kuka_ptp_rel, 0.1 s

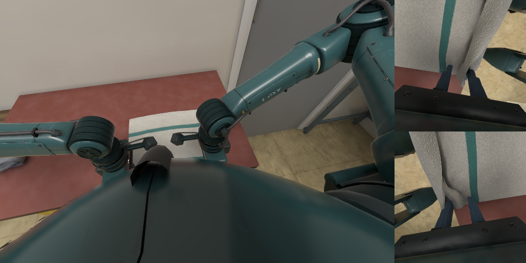R joints 95 29 -118 131 -101 68 13, 272 -90 225, -5 0 -100, 100 -1 -5, 33. L joints 81 44 -104 135 73 -80 3, 274 136 229, -5 0 -100, -100 0 5, 35. Torso joints 366. Base. Camera 99 -15 676, 55 -12 -83, -21 -98 0

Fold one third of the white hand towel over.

R: PTP_REL {A1 -0.02, A2 0.01, A3 -0.03, A4 0.03, A5 -0.07, A6 -0.01, A7 0.03}
R: GRIP(34.8)
L: PTP_REL {A1 -0.02, A2 -0.03, A3 -0.02, A4 0.01, A5 -0.05, A6 0.00, A7 0.05}
